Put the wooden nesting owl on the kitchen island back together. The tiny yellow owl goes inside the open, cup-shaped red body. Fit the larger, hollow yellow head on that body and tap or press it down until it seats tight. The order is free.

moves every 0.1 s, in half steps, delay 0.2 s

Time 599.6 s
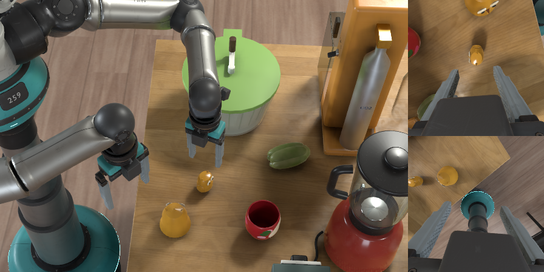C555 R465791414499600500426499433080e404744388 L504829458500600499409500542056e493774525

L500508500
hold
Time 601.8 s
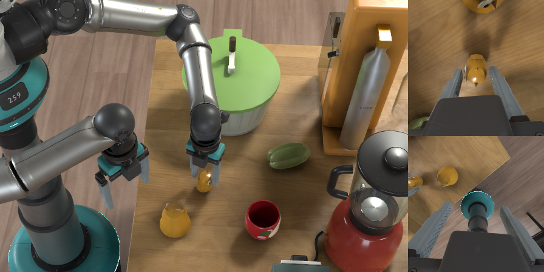C555 R465791414499600500426499433080e404744388 L504849458499600499409500542044e491781524

L500500500500500500497
hold
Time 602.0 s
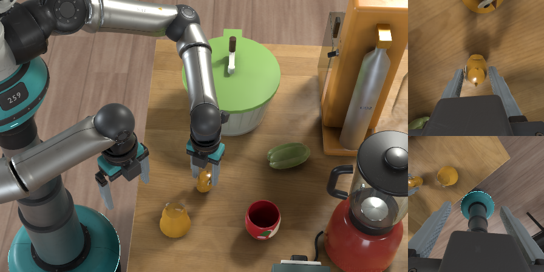C555 R465791414499600500426499433080e404744388 L504849458499600499409500542041e491781524

L500500500500500500497
hold
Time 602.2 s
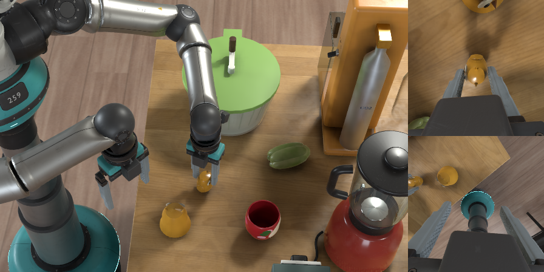C555 R465791414499600500426499433080e404744388 L504849458499600499409500542038e491781524

L500500500500500500497
hold
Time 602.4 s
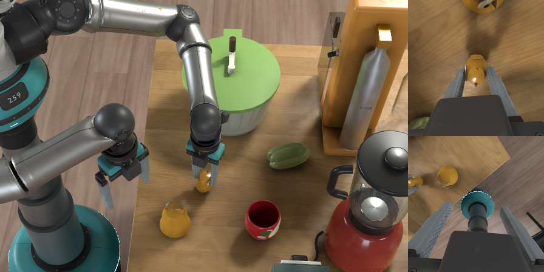C555 R465791414499600500426499433080e404744388 L504849458499600499409500542035e491781524

L500500500500500500497
hold
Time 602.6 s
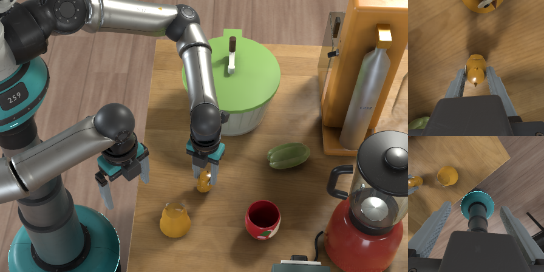C555 R465791414499600500426499433080e404744388 L504849458499600499409500542033e491781524

L500496500500500500497
L500480500500496500500
L500456498500490500497
L506430496498478498500
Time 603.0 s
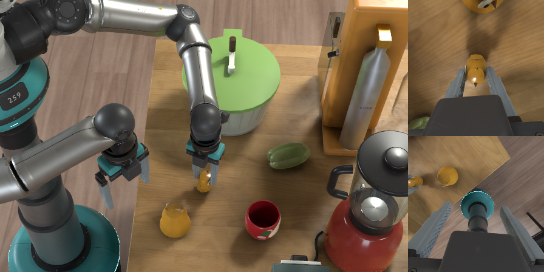C555 R465791414499600500426499433080e404744388 L504849458499600499409500542033e491781524

L513412491498466498500
L530414477498462500500
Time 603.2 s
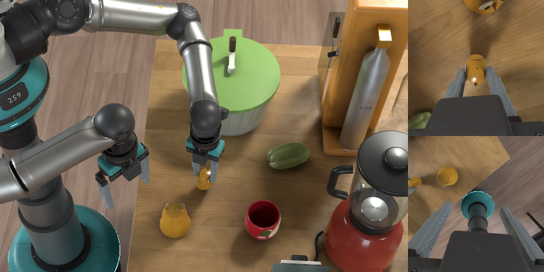C555 R465791414499600500426499433080e404744388 L504844458499600499408500539033e491780525

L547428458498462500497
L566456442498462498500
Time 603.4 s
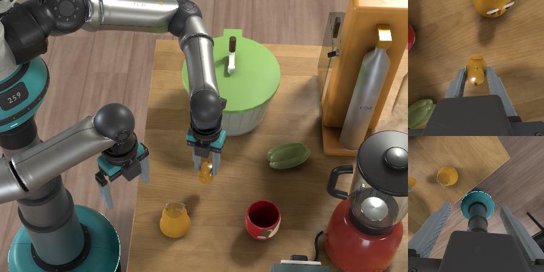C555 R465791414499600500426499433080e404744388 L506835457501600498404501527033e492777525

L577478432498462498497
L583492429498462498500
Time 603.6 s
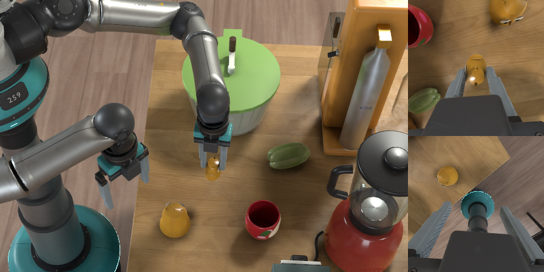C555 R465790414499600499426499433080e404744388 L511827453501600497401501513033e494776520

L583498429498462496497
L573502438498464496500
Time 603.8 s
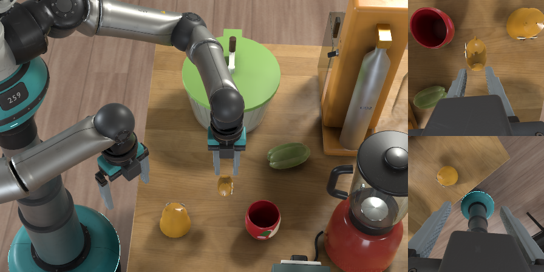C555 R465791414499600499426499433080e404744388 L519824446501600496400501499030e495776510

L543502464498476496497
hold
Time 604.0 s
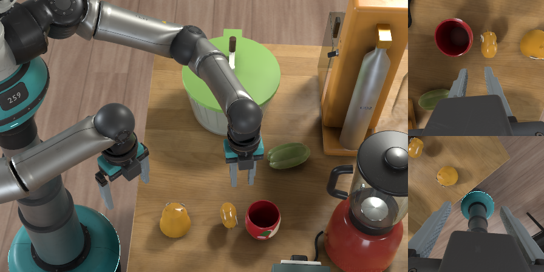C555 R465791414499600499426499433080e404744388 L528824438502600496401502485027e495775499

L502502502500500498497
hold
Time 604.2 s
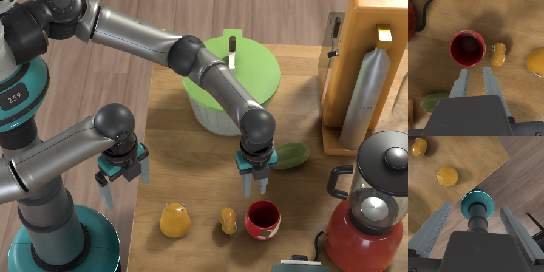C555 R465791414499600500426499433080e404744388 L533824433503600496403502475024e495774492

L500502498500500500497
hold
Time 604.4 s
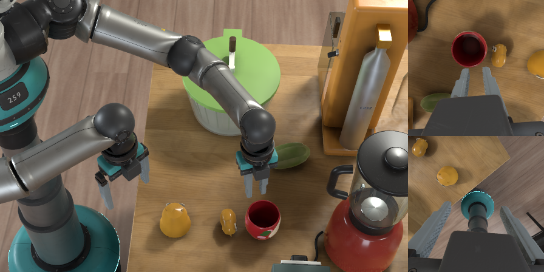C555 R465790414499600499426499433080e404744388 L533824434504600496403503474021e495774492

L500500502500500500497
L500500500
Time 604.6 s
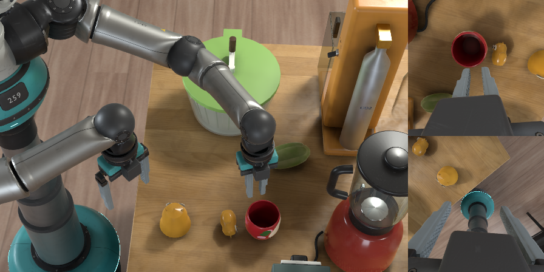C555 R465791414499600500426499433080e404744388 L533824433504600496403503474018e495774492

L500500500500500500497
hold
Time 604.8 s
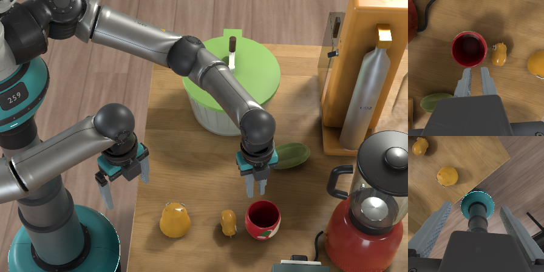C555 R465791414499600500426499433080e404744388 L533824433504600496403503474015e495774492

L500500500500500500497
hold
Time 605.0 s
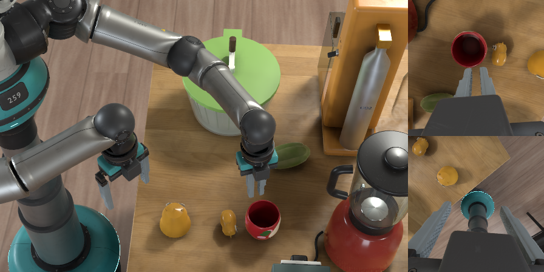C555 R465791414499600500426499433080e404744388 L533824433504600496403503474012e495774492

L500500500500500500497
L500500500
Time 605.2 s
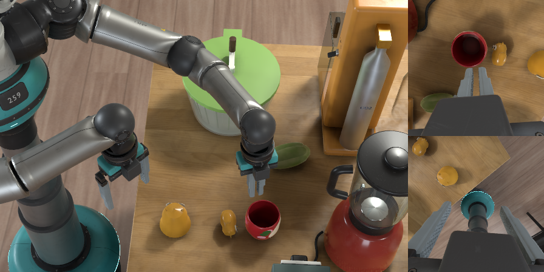C555 R465791414499600500426499433080e404744388 L533824433504600496403503474008e495774492

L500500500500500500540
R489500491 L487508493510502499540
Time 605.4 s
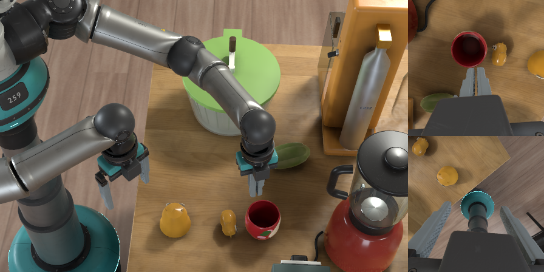C555 R465791414499600500426499433080e404744388 L533824433504600496403503474000e495774492

R474500476 L472516482522506498540
R454500456 L451524466530508496533
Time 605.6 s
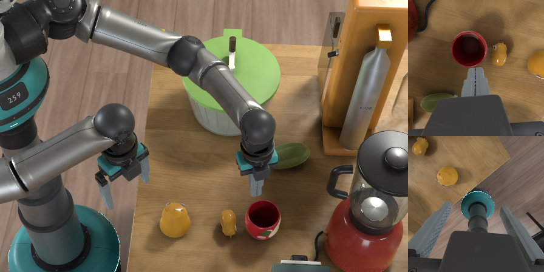C555 R465791414499600500426499433080e404744388 L533824433504600496403503474004e495774492

R439500443e432490459 L434532455532508495500
R431500437e418482458 L437544463530506496500
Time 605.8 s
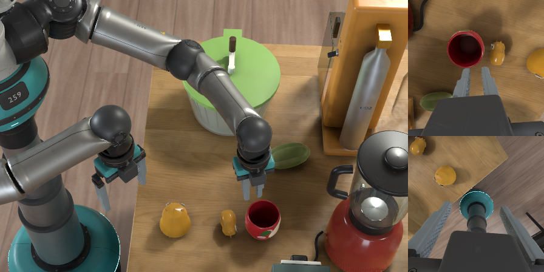C555 R462791412499600499426499433080e401744386 L530826432504600503403505477022e493774487

R431500437 L454554480530506496500
R444500450 L476554498530508496500
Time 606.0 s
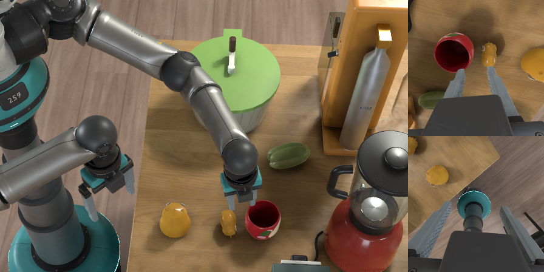C555 R456791406500600500426499433080e394743382 L523829427506599515402509481040e490775479

R459500463 L493544511528508496500
R476500480 L501526512520504496500
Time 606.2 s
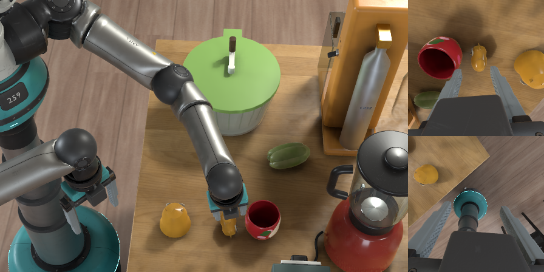C555 R448791399500600500426500433080e385742378 L518835425509596526402513484046e486776471

L500510506
hold
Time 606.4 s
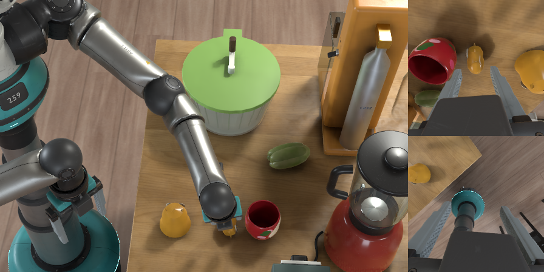C555 R444791395500600500426500433080e380743376 L517840426511593536402516489046e482777465

hold
L502512506
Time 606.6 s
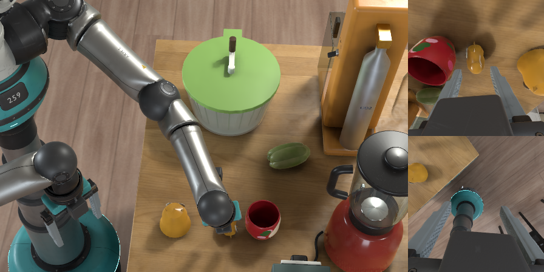C555 R442791394500600500426500433080e379743376 L517841426512591539402518490046e481777463

L503526512
L505534516
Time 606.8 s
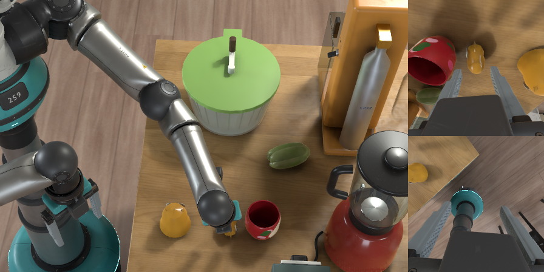C555 R443791394499600500426499433080e379743376 L517841427512591539402517490046e481777463

L507538517
L507540517500502500500
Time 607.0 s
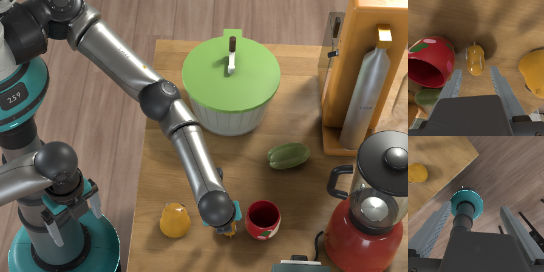C555 R443791394499600500426499433080e379743376 L517844428512591539402517489046e481778464

L505538516
L503532514
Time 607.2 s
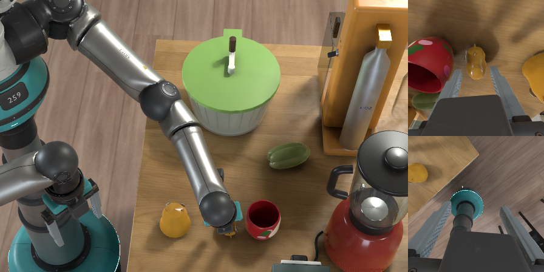C555 R443791394499600500426499433080e379743376 L518848430512591539402517489046e481780465

L503522510
L502512506
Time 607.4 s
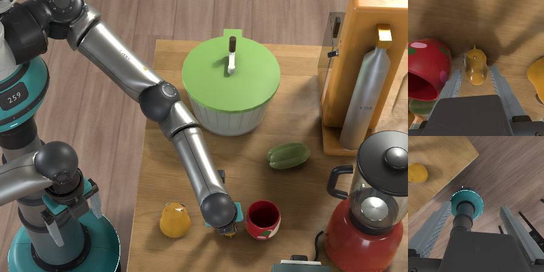C555 R443791394499600500426499433080e379743376 L519852431512591539402517490046e480782466

hold
hold
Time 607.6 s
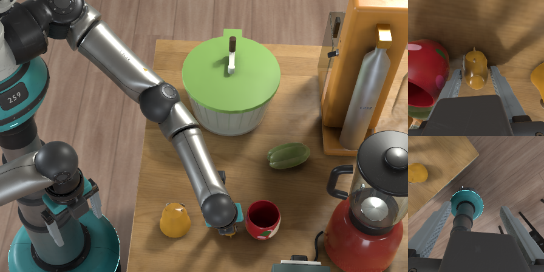C555 R443791394499600500426499433080e379743376 L519855433512591539402517490046e480783467

hold
L500500500500500500496
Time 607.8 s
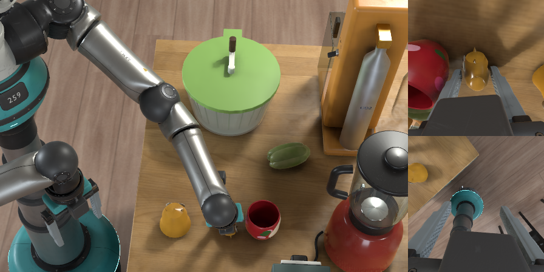C555 R443791394499600500426499433080e379743376 L519855433512591539402517490046e480783467

hold
L500500500500500500496
L500500500500500500496
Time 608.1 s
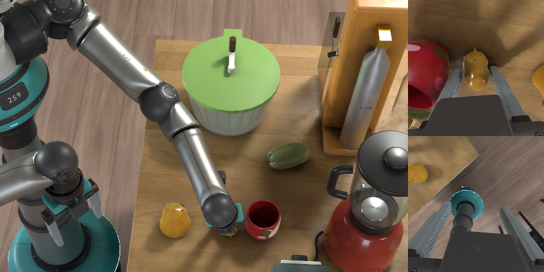C555 R443791394499600500426499433080e379743376 L519855433512591539402517490042e480783467

hold
L500500498498500500496
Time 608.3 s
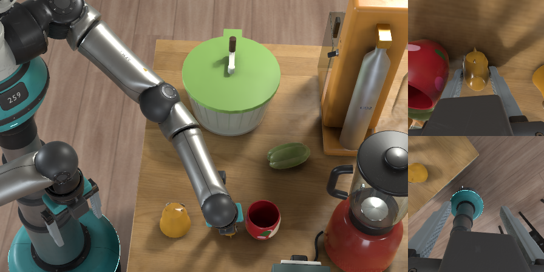C555 R443791394499600500426499433080e379743376 L519855433512591539402517490038e480783467

hold
L500500500500500500496
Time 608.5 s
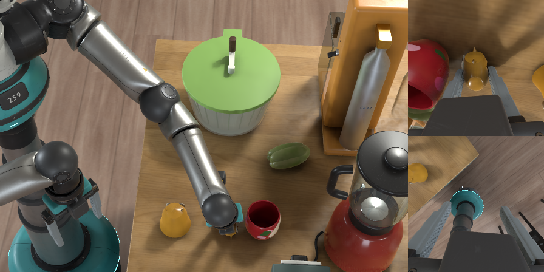C555 R443791394499600500426499433080e379743376 L519855433512591539402517490038e480783467

L500498500
L498492500
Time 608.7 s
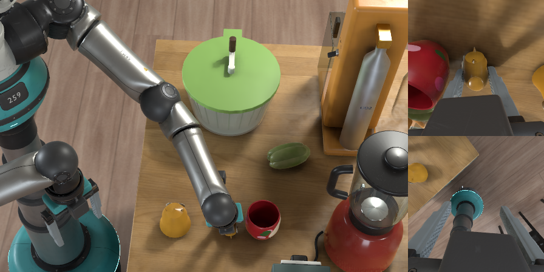C555 R443791394499600500426499433080e379743376 L519855433512592538402517490037e480783467

L498488496496498500500
L498484496490498499500
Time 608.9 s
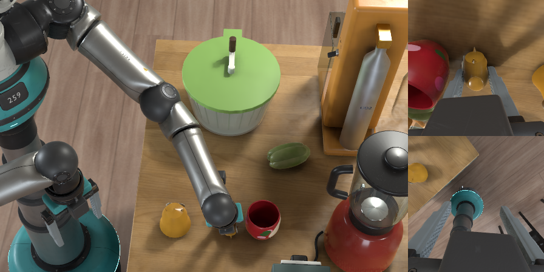C555 R443791394499600500426499433080e379743376 L519855433512591539402517490037e480783467

L496480494482496495500
L496476494473494492500
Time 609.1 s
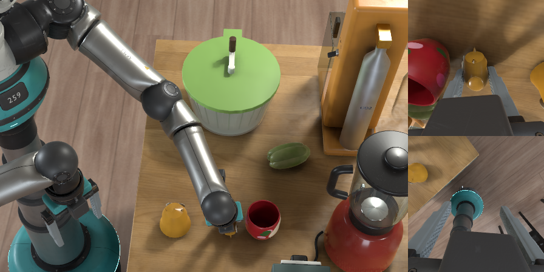C555 R443791394499600500426499433080e379743376 L519853432512592537402517489037e481783468

L496476496467492491500
L496480500465492491500
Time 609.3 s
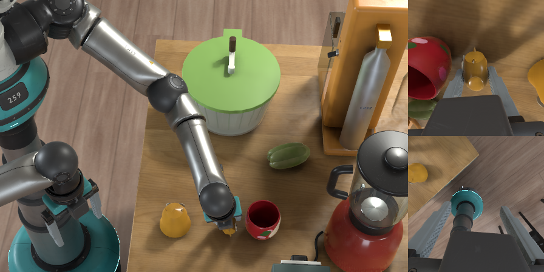C555 R443791394499600500426499433080e379743376 L518851432514595529403519486037e484784474

L496484504463492491500e519508589
L499488508463492491500e515504589
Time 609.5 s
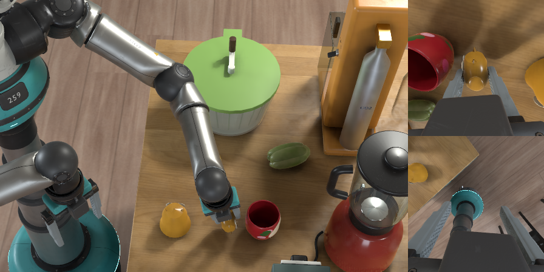C555 R443791394499600500426499433080e379743376 L518849431517597517404520481037e487786483

L499494518465492491500
L498498526465494491500
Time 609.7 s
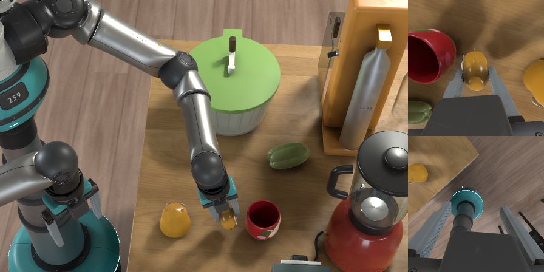C555 R443791394499600500426499433080e379743376 L518847432521598504405521475037e489787492

L498498530465494489500
L501498534465492489500
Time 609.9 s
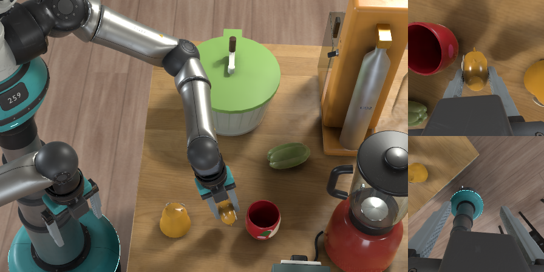C555 R443791394499600500426499433080e379743376 L518847433523597496407521471037e490787502

L501500532465492491500
L500502528465494491500
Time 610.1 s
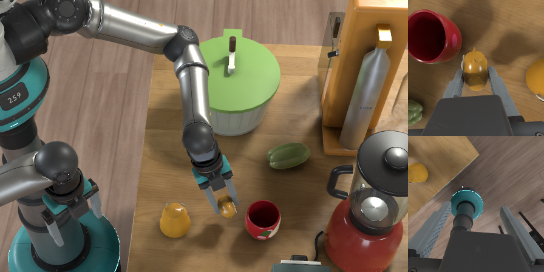C555 R443791394499600500426499433080e379743376 L517846438528594480409520464037e490787513

L500504522465494491500
L501506516463492489500
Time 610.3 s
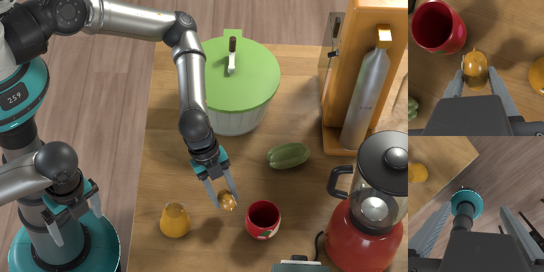C555 R443791394499600500426499433080e379743376 L517846440531591472410519460037e489786524

L501510508463492489500
L500516502465494491500
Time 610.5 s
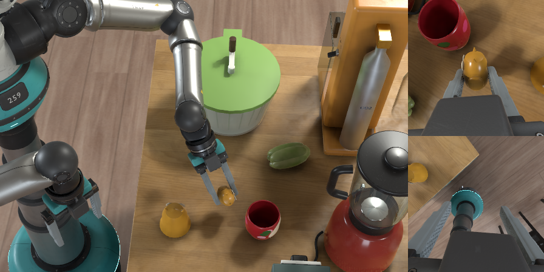C555 R443791394499600500426499433080e379743376 L518847443537584459412516454037e487784532

L502518500465494491500
L504516498463492489500
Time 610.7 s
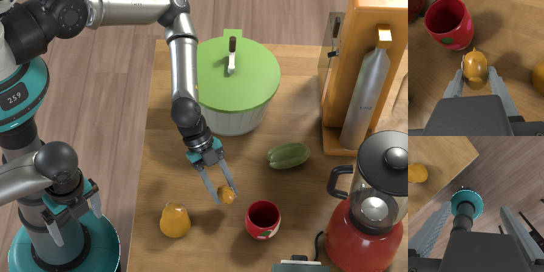C555 R443791394499600500426499433080e379743376 L518848444541576449414513450037e484783538

L504512496463492489500
L504508496465492489500
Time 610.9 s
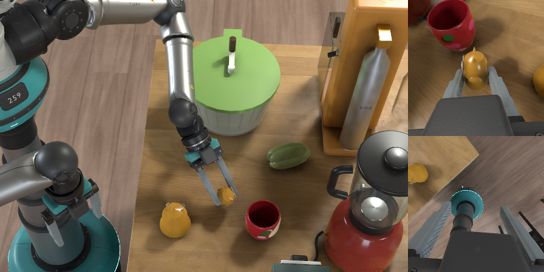C555 R443791394499600500426499433080e379743376 L518850444545567441416509446037e482784541

L504506498471492490500
L502506500479494494500
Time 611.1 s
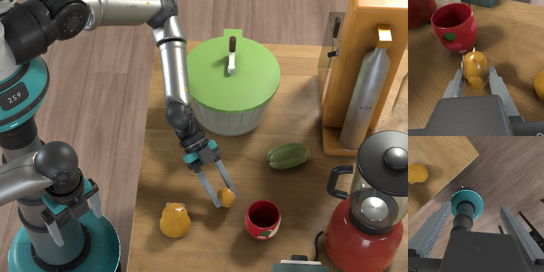C555 R443791394499600500426499433080e379743376 L518851444548559435417505444037e477789543

L502504500488498495500
L502502500
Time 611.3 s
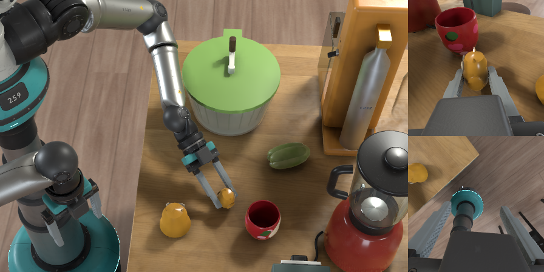C555 R443791394499600500426499433080e379743376 L518852443552548430419500441037e470796545

hold
hold
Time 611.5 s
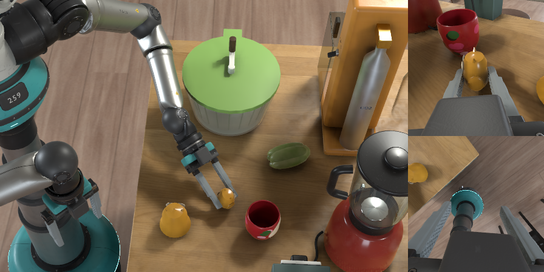C555 R443791394499600500426499433080e379743376 L518853443553545428420500441037e466800545

hold
L500504500
L500508500
L500508500
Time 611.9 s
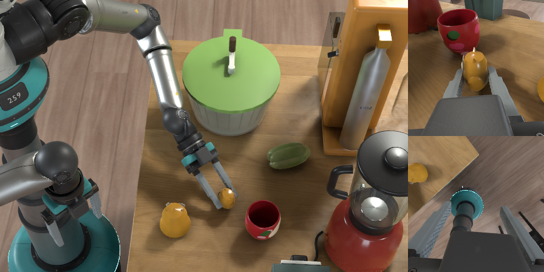C555 R443791394499600500426499433080e379743376 L519853443553545428420500441037e465800545

L500508500
L500510500
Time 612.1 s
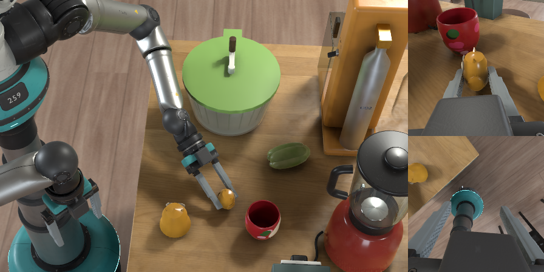C555 R443791394499600500426499433080e379743376 L518854443553545428420500441037e465801545

L500510500
L500500500
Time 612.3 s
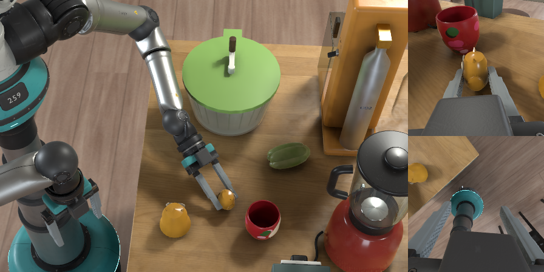C555 R443791394499600500426499433080e379743376 L518854443553545428420500441037e464801544

hold
hold
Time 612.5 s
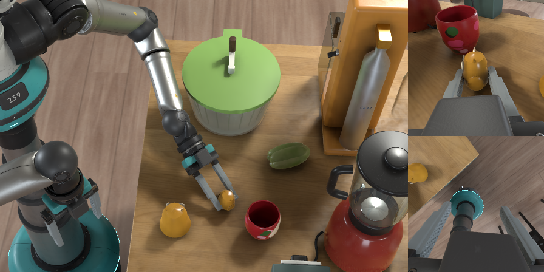C555 R442790394499600500426499433080e379743376 L519855443553544428419500441037e464802544

hold
hold
